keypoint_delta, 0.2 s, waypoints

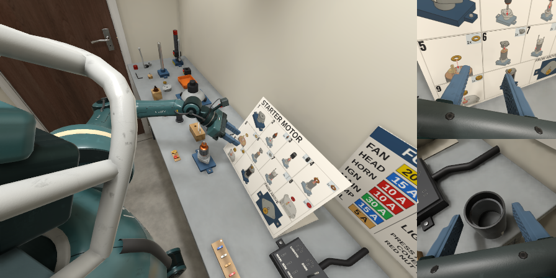R 476 620 -40, 0 60 80, 100 1 0, 74. L 125 511 512, 81 57 -12, -15 0 -99, 49. Base. Camera 673, 2 71 70, 100 -3 0

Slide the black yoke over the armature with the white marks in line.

R501508512 L500500500 B500500500
